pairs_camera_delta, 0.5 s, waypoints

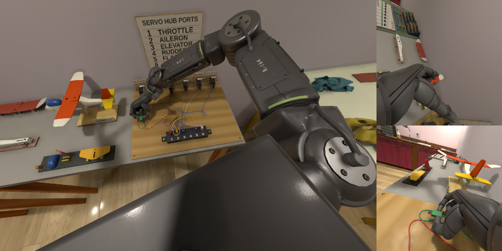R -210 -30 562, -4 84 53, -100 -2 -4, 2, tips 14 27 90, 17 48 91, 5 36 59, -8 34 53, -17 33 48. L -366 -119 216, 33 -67 67, 88 -4 -47, 81, tips 13 10 103, 18 -89 104, 3 -89 105, -11 -90 102, -24 -88 86. Base. Head -26 60. Camera 491, 0 -49 -87

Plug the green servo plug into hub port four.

R: position x=+0 y=-14 z=-20 rotation rx=+4.5 ry=-7.9 rz=-1.9 grip=-2 thumb thumb_x=+1 thumb_y=+6 thumb_z=-3 index index_x=-1 index_y=-5 index_z=-2 middle middle_x=+0 middle_y=+0 middle_z=-5 ring ring_x=+0 ring_y=+0 ring_z=-3 little little_x=+0 little_y=+1 little_z=-4 | L: position x=+1 y=+0 z=+0 rotation rx=+0.0 ry=-0.1 rz=+0.0 | base forward=+0 left=+0 turn_left=+0.0 | head pan=+0.1 tilt=-0.2
